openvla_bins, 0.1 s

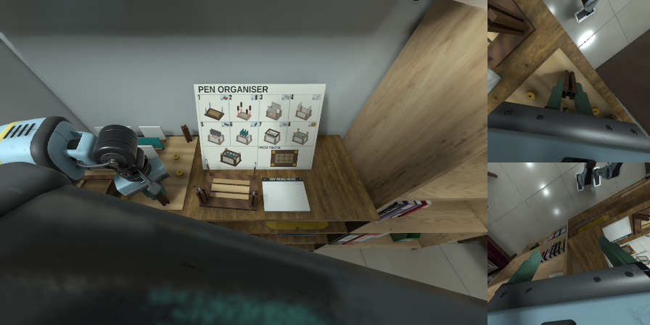R 366 64 180, 0 60 80, -97 -21 15, 110. L -263 94 512, -1 60 80, -81 47 -36, 22. Base. Head 15 53. Camera 542, 0 -60 -80

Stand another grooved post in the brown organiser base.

128 128 128 128 128 128 255 128 122 121 128 128 128 0 128 128 128 128 128
